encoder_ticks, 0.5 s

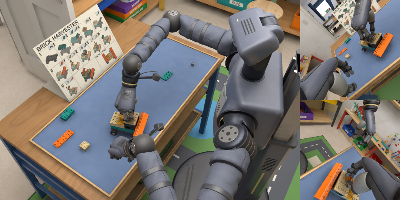R joints 91 23 -92 99 100 -56 -16, 462 54 868, 0 -7 -100, 1 100 -7, 6, tips 15 37 124, 24 56 125, 6 59 125, -10 43 56, -22 42 51. L joints 57 79 -54 136 70 -65 33, 423 248 881, -1 0 -100, -90 43 0, 23, tips 15 -28 125, 23 -66 125, 6 -66 125, -10 -41 66, -21 -40 59. Torso joints 566. Base. Camera 191 772 1859, 17 -63 -76, -97 -25 0
3087,2306,1004,3173,3180,1407,1870,6,15,37,124,24,56,125,6,59,125,-10,43,56,-22,42,51,2701,2946,1437,3593,2845,1305,2418,23,15,-28,125,23,-66,125,6,-66,125,-10,-41,66,-21,-40,59,566,0,0,2048

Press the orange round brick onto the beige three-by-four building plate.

3058,2330,1014,3184,3179,1441,1847,0,16,53,118,22,49,122,6,50,121,-10,43,56,-21,41,51,2701,2945,1437,3591,2846,1304,2417,23,15,-28,125,23,-66,125,6,-65,125,-10,-40,65,-21,-40,59,566,0,0,2048
